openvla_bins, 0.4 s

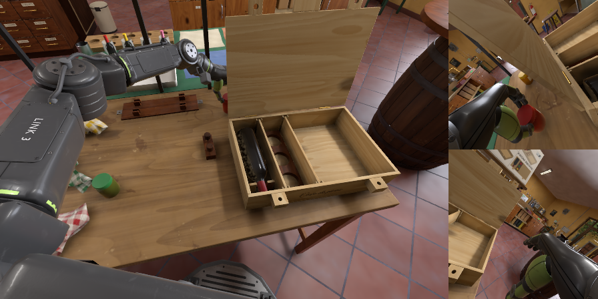R 502 6 373, 3 24 97, 5 -97 23, 96, tips 15 -12 123, 21 106 124, 4 106 125, -13 107 122, -28 104 102. L 17 -192 707, 16 55 82, -89 45 -12, 40, tips 15 -19 124, 24 -73 125, 6 -75 125, -10 -43 56, -22 -42 51. Base. Head 10 52. Camera 525, 0 -61 -79

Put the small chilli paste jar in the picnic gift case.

128 128 128 128 128 128 255 128 128 128 128 128 128 128 128 128 128 128 128 128 128 128 116 119 112 128 128 128 67 128 128 128 128 128 128 128 128 128 128 128 128 128 128 128 128 128 128 128 128
